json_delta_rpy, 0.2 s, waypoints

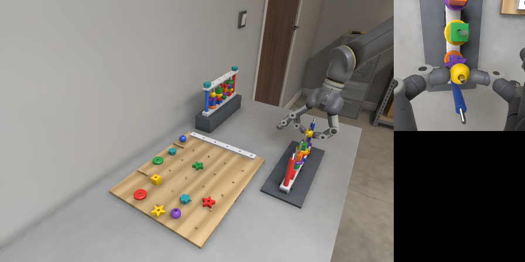R 474 -344 109, 17 18 -97, 98 -14 15, 23, tips 0 -24 157, 30 97 176, 0 23 160, -30 94 176. Base. Camera 469 536 595, 40 -76 -52, -88 -47 1

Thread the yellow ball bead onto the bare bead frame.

{"arm": {"position": {"x": -0.3, "y": 0.4, "z": -16.9}, "rotation": {"roll": -0.2, "pitch": -0.1, "yaw": 0.0}, "grip": 0.06, "thumb": {"thumb_x": 0.0, "thumb_y": 5.0, "thumb_z": -2.4}, "index": {"index_x": 0.0, "index_y": -0.4, "index_z": 0.2}, "middle": {"middle_x": 0.0, "middle_y": -8.0, "middle_z": -3.2}, "ring": {"ring_x": 0.0, "ring_y": -0.3, "ring_z": 0.1}}}
